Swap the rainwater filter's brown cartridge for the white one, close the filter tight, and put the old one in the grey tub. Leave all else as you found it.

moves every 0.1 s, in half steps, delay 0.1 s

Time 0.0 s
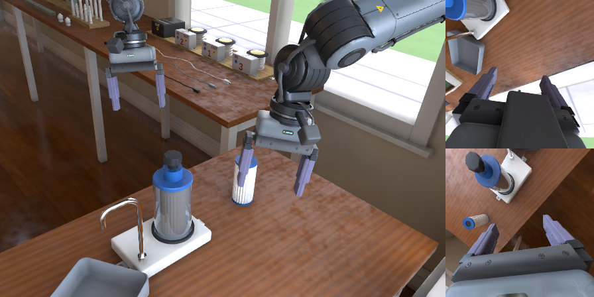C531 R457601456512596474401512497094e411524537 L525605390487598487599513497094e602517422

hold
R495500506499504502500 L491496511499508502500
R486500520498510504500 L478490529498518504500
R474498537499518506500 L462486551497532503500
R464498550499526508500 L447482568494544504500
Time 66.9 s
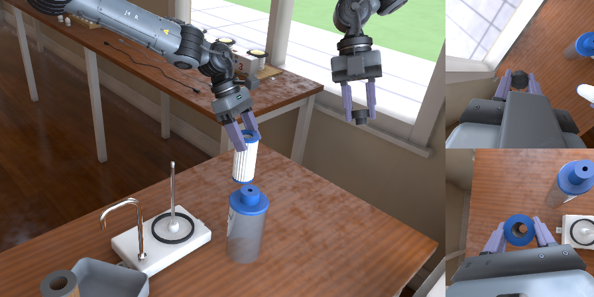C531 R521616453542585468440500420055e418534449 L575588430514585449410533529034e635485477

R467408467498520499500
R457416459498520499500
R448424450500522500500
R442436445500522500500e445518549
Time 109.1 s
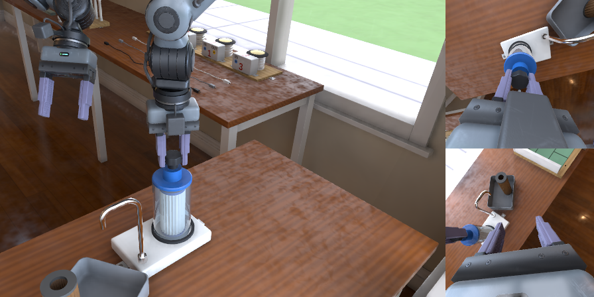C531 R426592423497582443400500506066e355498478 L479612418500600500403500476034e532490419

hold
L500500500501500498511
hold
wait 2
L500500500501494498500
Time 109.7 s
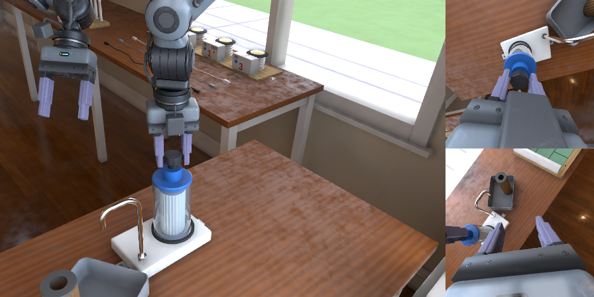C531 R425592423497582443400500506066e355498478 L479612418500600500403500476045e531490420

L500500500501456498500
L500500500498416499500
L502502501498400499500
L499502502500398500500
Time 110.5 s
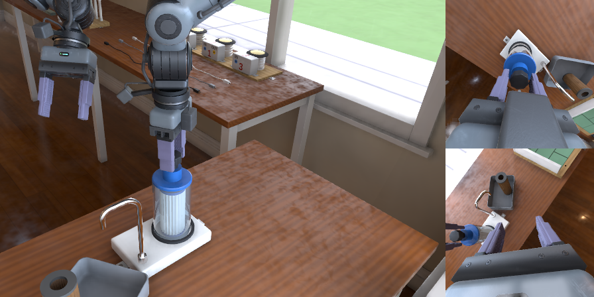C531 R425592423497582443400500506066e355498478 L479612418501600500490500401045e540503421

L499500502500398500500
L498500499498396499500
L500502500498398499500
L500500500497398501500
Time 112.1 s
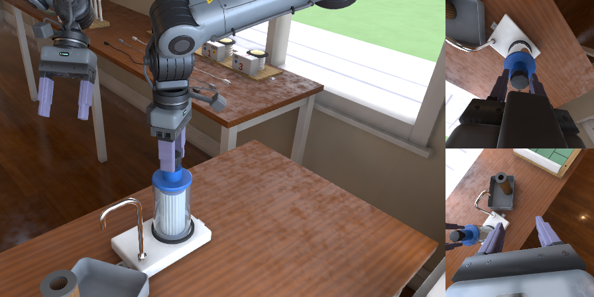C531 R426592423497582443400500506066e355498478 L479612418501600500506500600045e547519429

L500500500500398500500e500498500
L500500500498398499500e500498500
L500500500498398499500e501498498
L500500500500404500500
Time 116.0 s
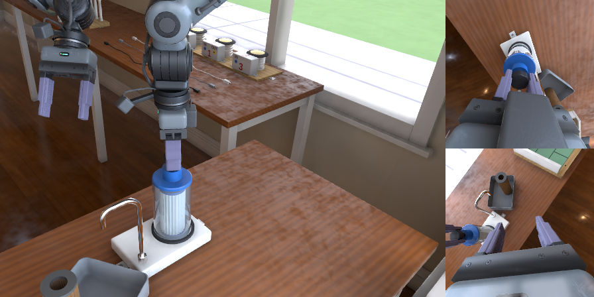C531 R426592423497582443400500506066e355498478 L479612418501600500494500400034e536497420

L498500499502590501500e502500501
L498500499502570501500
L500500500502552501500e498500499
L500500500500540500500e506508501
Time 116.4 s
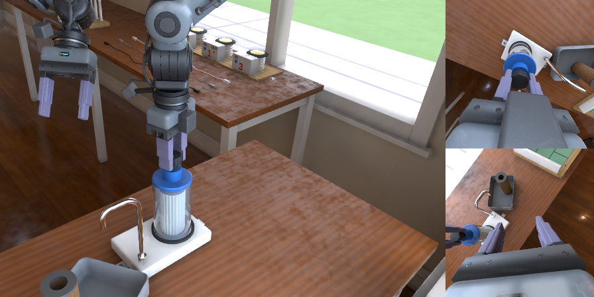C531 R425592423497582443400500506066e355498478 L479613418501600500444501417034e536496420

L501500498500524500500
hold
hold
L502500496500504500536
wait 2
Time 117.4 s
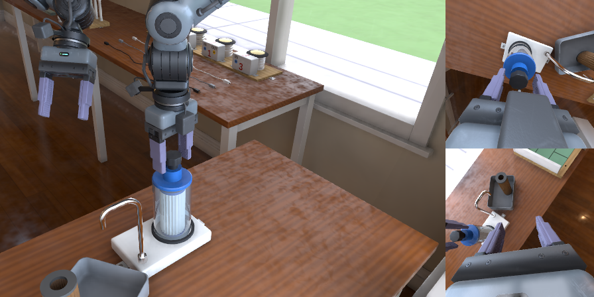C531 R425592423497582443400500506066e355498478 L479612418501600500435501424070e537497420

hold
L500498500500498500500
L500484500500492500500
L500466500500482500500
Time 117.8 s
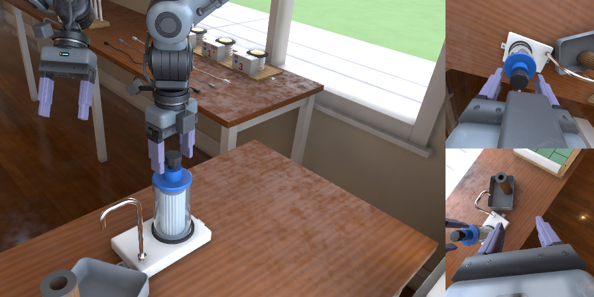C531 R425592423497582443400500506066e355498478 L479611418500600500437501422070e537496420

L505450504498474499500
L508442510497470501500
L515452516493472510500
L522464523486478520500
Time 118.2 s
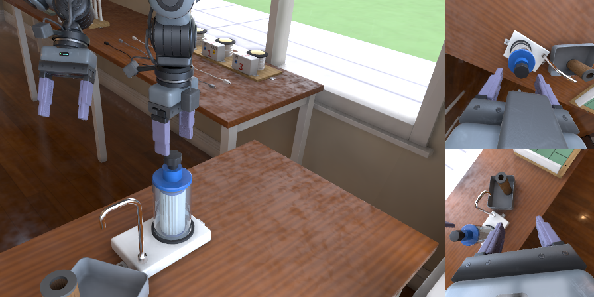C531 R425592423497582443400500506066e355498478 L481600420497600497455496411070e545491417

L528472530482480525500
L529476533482480525500
L531478534482480525500
L533476535482482525500
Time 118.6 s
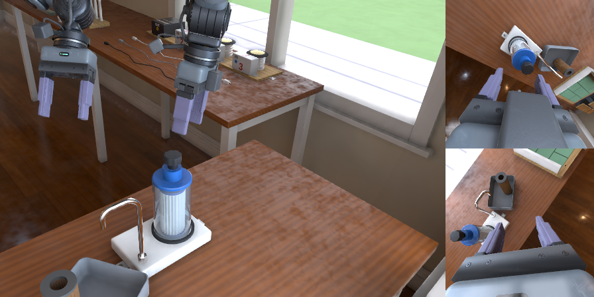C531 R425592423497582443400500506066e355498478 L487594427480596481472476407070e564491417

L533476535482482525500
L531478534483482523500
L525482527487486518500
L517486516490490513500
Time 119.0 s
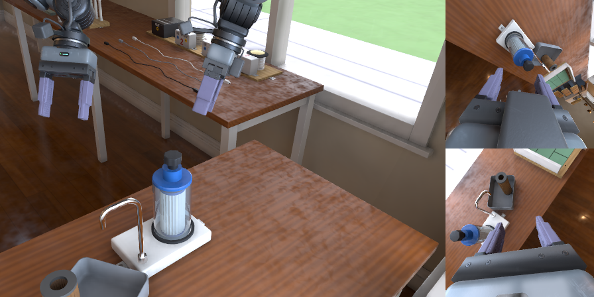C531 R426592423497582443400500506066e355498478 L494589434468589467489461408070e579493421

L509494509495494506500
L503500503
hold
hold
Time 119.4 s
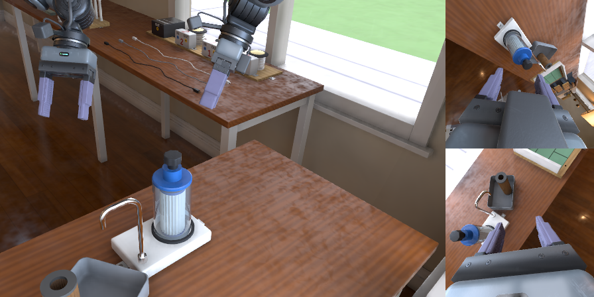C531 R425592423497582443400500506066e355498478 L495588435466587464493459409070e581494422

hold
hold
hold
hold
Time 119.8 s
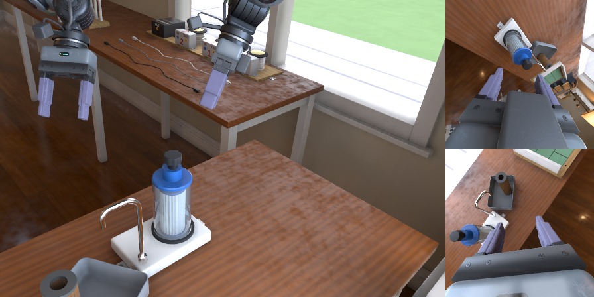C531 R425592423497582443400500506066e355498478 L495588435466587464493459409070e581494422

hold
hold
hold
hold
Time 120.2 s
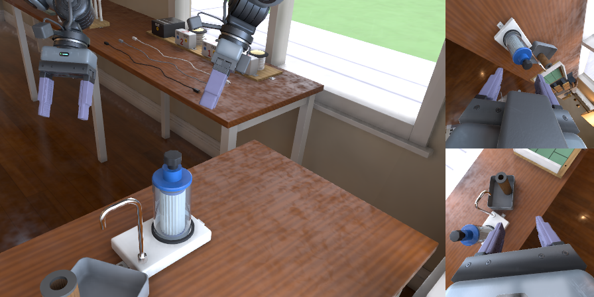C531 R425592423497582443400500506066e355498478 L495588435466587464493459409070e581494422

done
